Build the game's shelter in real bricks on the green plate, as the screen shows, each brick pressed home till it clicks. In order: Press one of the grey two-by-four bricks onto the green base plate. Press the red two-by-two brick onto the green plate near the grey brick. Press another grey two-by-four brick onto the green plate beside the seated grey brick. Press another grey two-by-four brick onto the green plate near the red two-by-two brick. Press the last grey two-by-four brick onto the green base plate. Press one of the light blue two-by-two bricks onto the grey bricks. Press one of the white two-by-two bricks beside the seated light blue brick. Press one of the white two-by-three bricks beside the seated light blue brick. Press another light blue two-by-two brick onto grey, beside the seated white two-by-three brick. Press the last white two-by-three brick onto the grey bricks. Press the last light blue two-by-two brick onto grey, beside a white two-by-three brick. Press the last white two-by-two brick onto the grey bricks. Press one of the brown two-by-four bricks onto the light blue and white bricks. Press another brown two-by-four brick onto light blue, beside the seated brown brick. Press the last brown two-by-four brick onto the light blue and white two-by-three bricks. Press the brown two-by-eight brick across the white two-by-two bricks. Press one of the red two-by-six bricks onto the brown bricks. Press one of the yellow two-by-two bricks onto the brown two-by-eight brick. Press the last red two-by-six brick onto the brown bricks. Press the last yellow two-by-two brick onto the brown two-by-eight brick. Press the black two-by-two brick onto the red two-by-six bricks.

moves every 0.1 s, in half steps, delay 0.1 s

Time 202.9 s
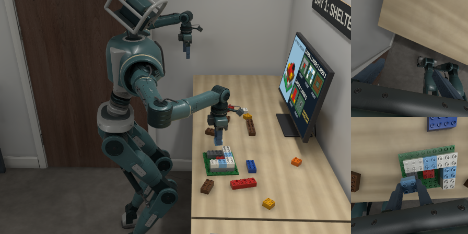C528 R542718595500600501510501401030e485657547 L514687786500600500513500401110e447651813

R502504496
hold
R500500500
R500502500
R500514500
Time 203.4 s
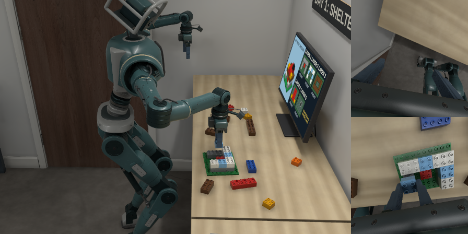C528 R542719593500600500506500400030e484657547 L514687786500600500513500401110e447651813

R500528502
R502528502
R504522502
R502516500
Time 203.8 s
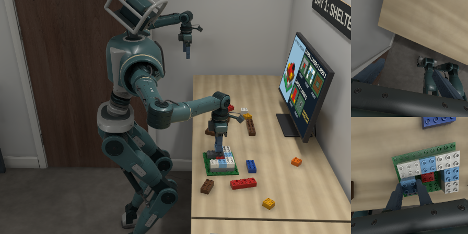C528 R543724594499600500506500400030e485658547 L514687786500600500513500401110e447651813

R500514500
R500514500
R500518500
R500522500
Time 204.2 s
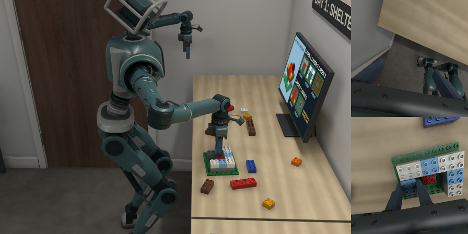C528 R543726594500600500506500400030e485659547 L514687786500600500513500401110e447651813

R500524500
R500524500
hold
hold
R500516500
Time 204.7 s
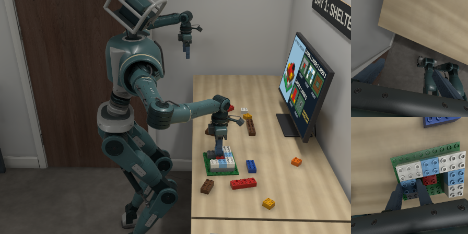C528 R543727594500600500506500400030e486659547 L514687786500600500513500401110e447651813

R500508500
R500504500
R500500500500500500510
R500500500500500500508
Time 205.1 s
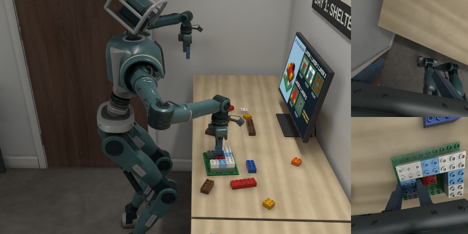C528 R543727594500600500506500400030e485659547 L514687786500600500513500401110e447652813

hold
hold
R500496500
R500472504
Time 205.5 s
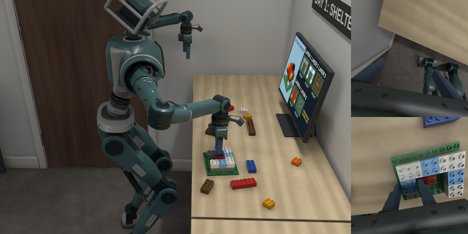C528 R543727594500600500506500400038e485659547 L514687786500600500513500401110e447652813

R503450512
R516454540500502500500
R532474571500502500505
R540490588500502500500e587532539
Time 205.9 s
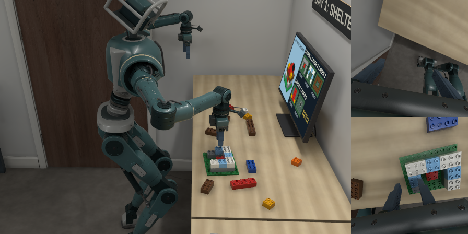C528 R545718600500600500505500400038e488659548 L514687786500600500513500401110e447651813

R542500594
R542502594500504500500
R540504594
R540502594502504500500
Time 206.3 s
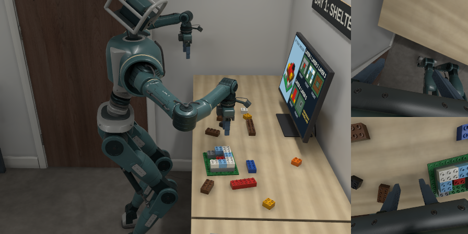C528 R554718620500600500503500400043e507667558 L514687786500600500513500401110e447651813

R540502594
R540504594500502500500
R540504594500504500500
R540502592
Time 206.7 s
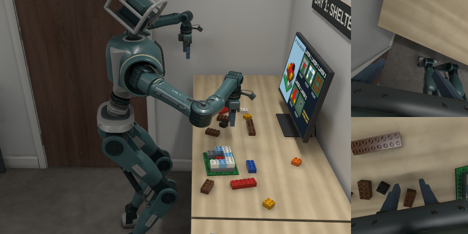C528 R564719643499600500500500400043e526673579 L514687786500600500513500401110e447651813

R540502592500502498500
R540502592500502498500
R540502594502504500500
R542502594
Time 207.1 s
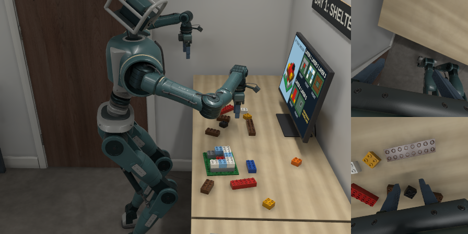C528 R571719661499600499499499400043e534673593 L514687786500600500513500401110e447651813

R540502594500502498500
R540502594500504498500
R540504592
R537510584502502500500
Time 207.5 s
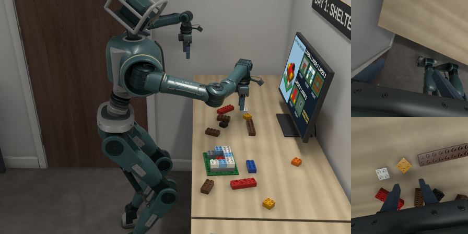C528 R581720684499600500496500400043e540671621 L514687786500600500513500401110e447651813

R534516575502502500500
R524522552500502498500
R513522531500502498500
R507516511
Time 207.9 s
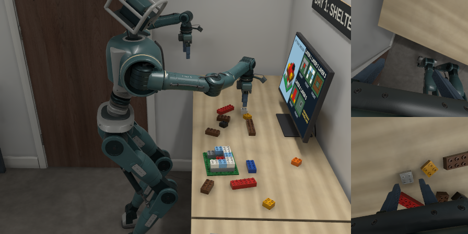C528 R586723695499600499494499400043e539669636 L514687786500600500513500401110e447651813

hold
hold
hold
R502516500
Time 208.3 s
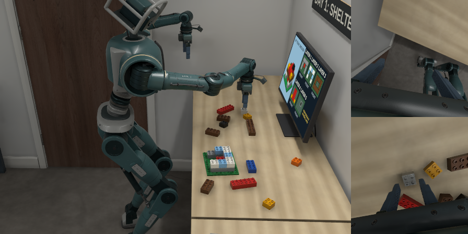C528 R586724696500600500494500400043e539669638 L514687786500600500513500401110e447651813

R502532500
R500538500
R500532500
R500522500
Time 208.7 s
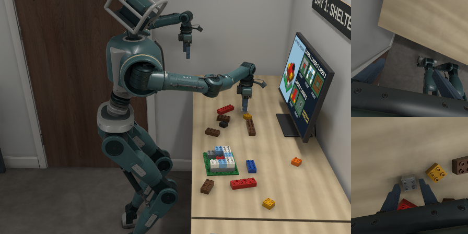C528 R587731696500600500494500400043e538672639 L514687786500600500513500401110e447651813

R502512500
hold
hold
R500500500500498500460
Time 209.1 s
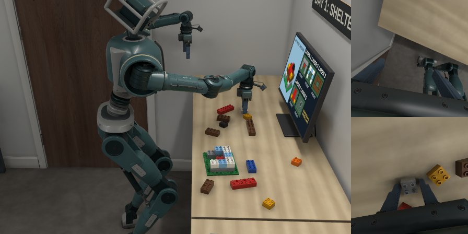C528 R587733696500600500494500400043e537673640 L514687786500600500513500401110e447651813

R500500500500500500460
R500500500500500500461
hold
R500496500
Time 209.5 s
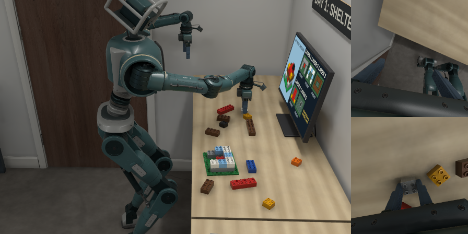C528 R587733696500600500495500400030e537673640 L514687786500600500513500401110e447651813

R498472496
R493450489
R480450460
R464466429
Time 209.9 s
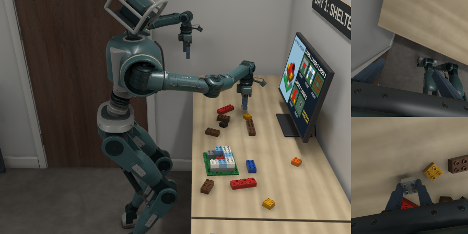C528 R585725692500600500495500400030e539671632 L514687786500600500513500401110e447651813

R456482410500498502500
R452490407500496502500
R450492405
R450492405500498502500
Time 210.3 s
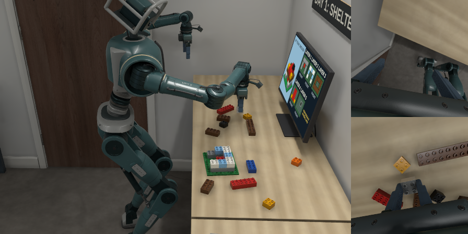C528 R576722675500600500496500400030e539673613 L514687786500600500513500401110e447651813

R452492405498496500500
R452492405
R450492405500498502500
R450492405500498502500
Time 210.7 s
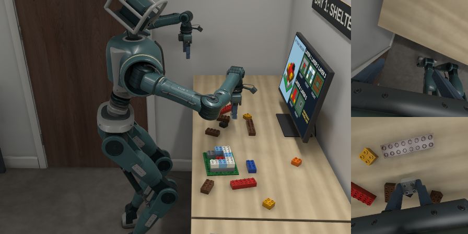C528 R565719652501600500498500400030e530673585 L514687786500600500513500401110e447651813

R452494405500496502500
R452492407
R452492407498496502500
R452492405
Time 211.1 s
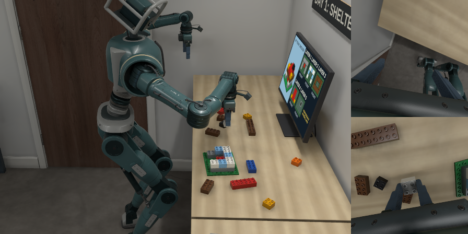C528 R554718632500600500501500400030e517670567 L514687786500600500513500401110e447651813

R452492405500498500500
R452492407500498500500
R452492407500496500500
R452494409
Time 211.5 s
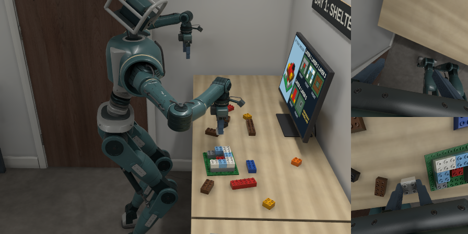C528 R544716611500600500503500400030e497663552 L514687786500600500513500401110e447651813

R454498412498496502500
R459504422
R472514445500498500500
R484518467
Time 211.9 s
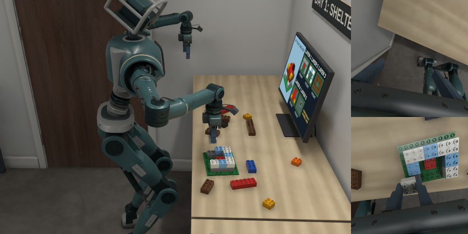C528 R535717595500600500505500400030e479654545 L514687786500600500513500401110e447651813

R494514485
hold
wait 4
R500500502
hold
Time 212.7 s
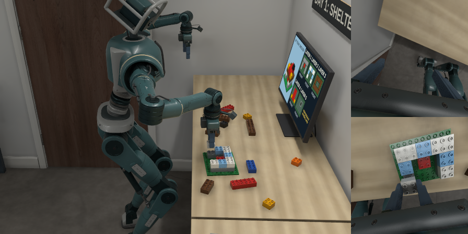C528 R535719593500600500505500400030e478653545 L514687786500600500513500401110e447651813

hold
hold
R500516500500498500500
R502530500
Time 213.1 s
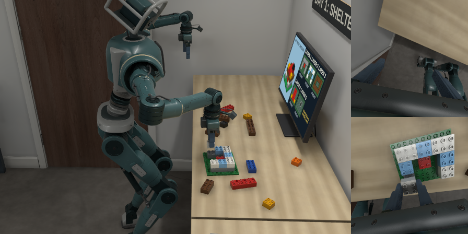C528 R535720593500600500506500400030e478653545 L514687786500600500513500401110e447651813

R504530500
R506520499
R502516502
R500516502
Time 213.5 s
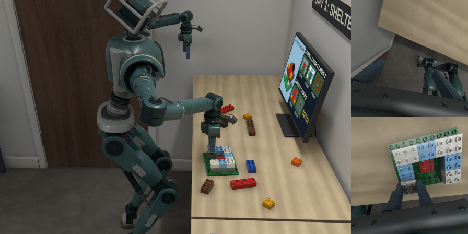C528 R535725593500600500506500400030e479655545 L514687786500600500513500401110e447651813

R500516500
R500518498
R500522498
R500524500
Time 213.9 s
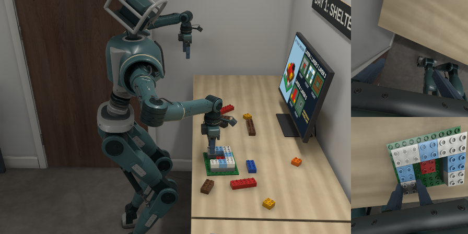C528 R535727594500600500506500400030e480655545 L514687786500600500513500401110e447651813

R498524500
hold
hold
R498516498
R498508498
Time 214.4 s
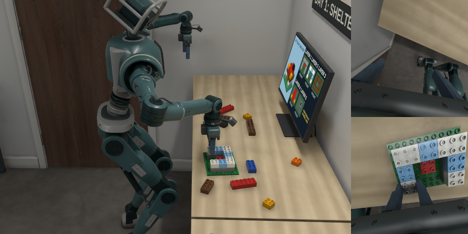C528 R536727594501600500506500400030e480655545 L514687786500600500513500401110e447652813

R498504500
R498500500500500502510
R500500500500500502508
hold
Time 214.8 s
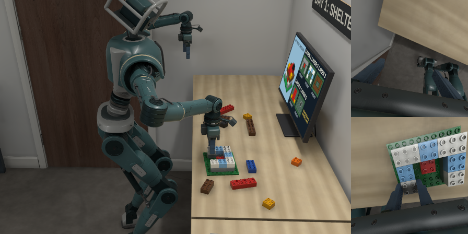C528 R535727594500600500506500400036e480655545 L514687786500600500513500401110e447652813

hold
R500494500
R500472502
R501452512
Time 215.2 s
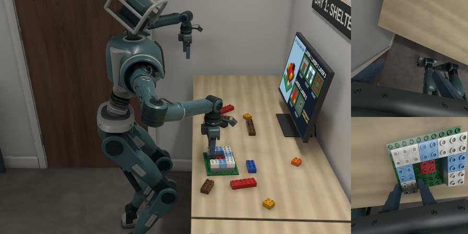C528 R535726594500600500506500400038e480655545 L514687786500600500513500401110e447652813

R505458548500508500500
R509476586500518500505
R513492605500526500500
R514502609500530500500e597546542
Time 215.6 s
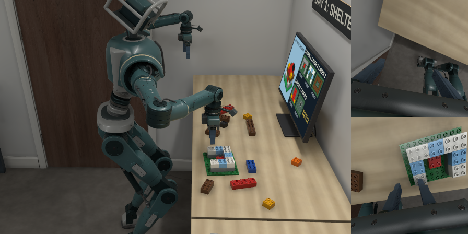C528 R537718603500600500499500400039e486659547 L514687786500600500513500401110e447651813

R514506609500534500500
R514508609500534500500
R513514603502534500500
R512518591502534500500
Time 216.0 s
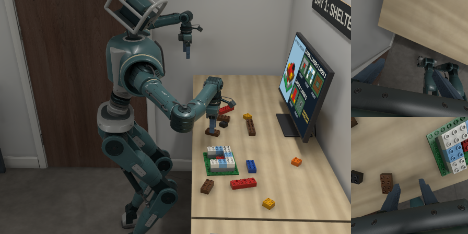C528 R539719627500600499476499403043e508669559 L514687786500600500513500401110e447651813

R507522566502528500500
R504524540500522500500
R502518518500512500500
hold
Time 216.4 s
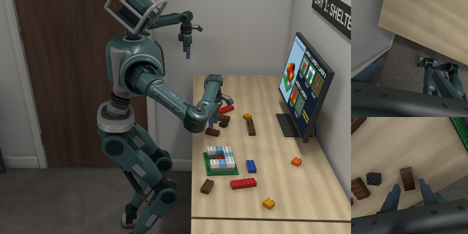C528 R541724642500600499455499411043e519677571 L514687786500600500513500401110e447651813

hold
hold
hold
R498516498
R498534498500498500500
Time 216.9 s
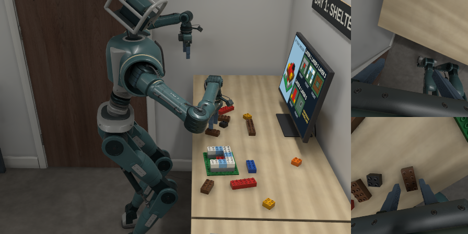C528 R541724642500600500455500411043e519677571 L514687786500600500513500401110e447651813

R498540500
R500534500
R500522500
R500512500
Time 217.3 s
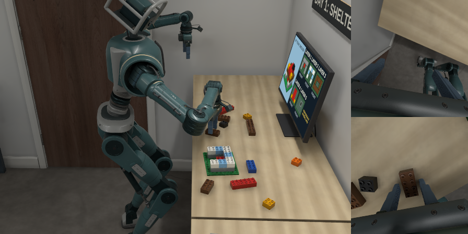C528 R541732642500600500456500410043e517679571 L514687786500600500513500401110e447651813

R500504500
hold
R500500500500500500460
R500500500500500500460
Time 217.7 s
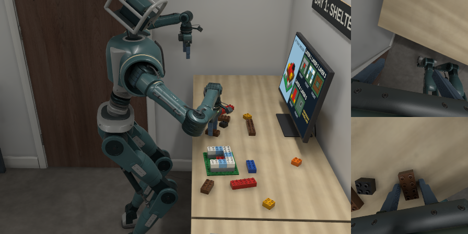C528 R541733642500600500456500410043e517680571 L514687786500600500513500401110e447651813

R500500500500500500462
hold
R500494500
R500472496
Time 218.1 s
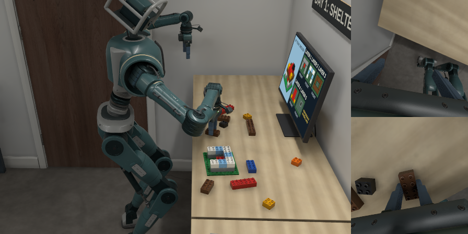C528 R541733642500600500456500410030e517680571 L514687786500600500513500401110e447651813

R501450488
R505446455500494500500
R510454421500488500500
R509466400500484500500
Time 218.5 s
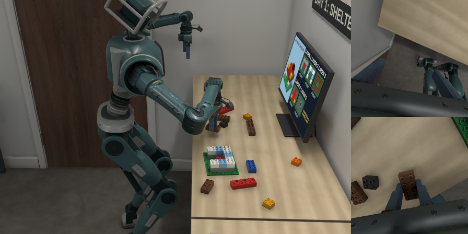C528 R541725638500600500457500410030e515676567 L514687786500600500513500401110e447651813

R509474394500480500500
R511478392500478500500
R510480390500478500500
R510482390498478500500
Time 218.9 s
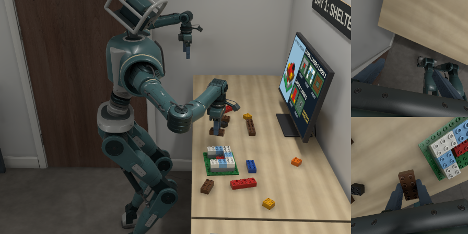C528 R544718613500600501472501404030e496663551 L514687786500600500513500401110e447651813

R510486390498478500500
R511488392498478500500
R511490392500478500500
R511496396500478500500
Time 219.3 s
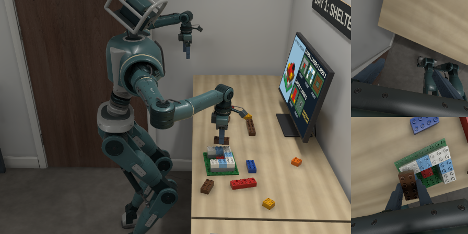C528 R546715592500600500486500401030e486657547 L514687786500600500513500401110e447651813

R510502406498478500500
R507512433498480500500
R504518459500486500500
R502514482500492500500
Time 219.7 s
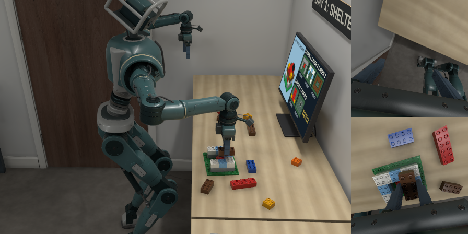C528 R548716572500600500503500400030e478653545 L514687786500600500513500401110e447651813

hold
hold
hold
R500510500
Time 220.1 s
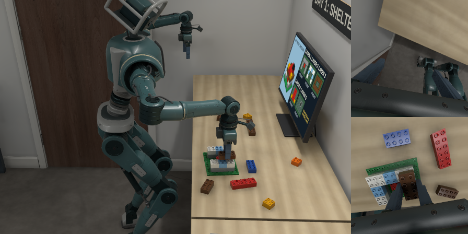C528 R548717570500600500505500400030e478653545 L514687786500600500513500401110e447651813

R500520500
R500520500
R500516500
R500514500
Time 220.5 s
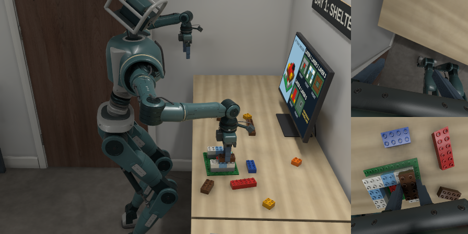C528 R548721570500600500505500400030e479654545 L514687786500600500513500401110e447651813

R500516500
R500522500
R500528500
R500528500
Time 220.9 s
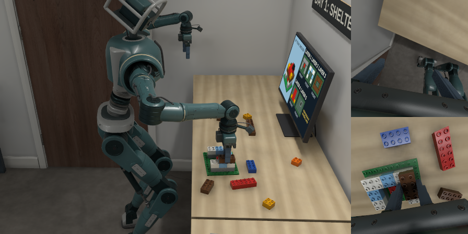C528 R548722570501600500505500400030e479654545 L514687787500600500513500401110e447651813

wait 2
R500514500
R500508500
R500504500
R500500500500500502510
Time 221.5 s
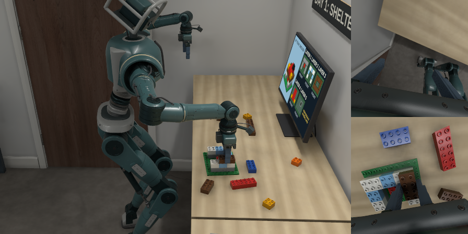C528 R548722570501600500505500400030e478654545 L514687786500600500513500401110e447651813

R500500500500500502508
hold
hold
R500494500
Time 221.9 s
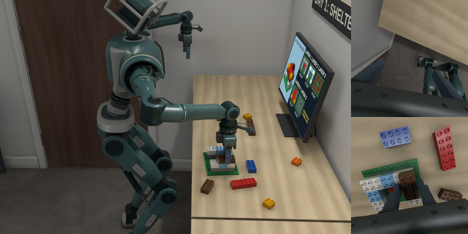C528 R548722570500600500505500400038e479654545 L514687786500600500513500401110e447651813

R500472498
R493450493500498500500
R477456470500484500500
R460476446500466500505e445472492
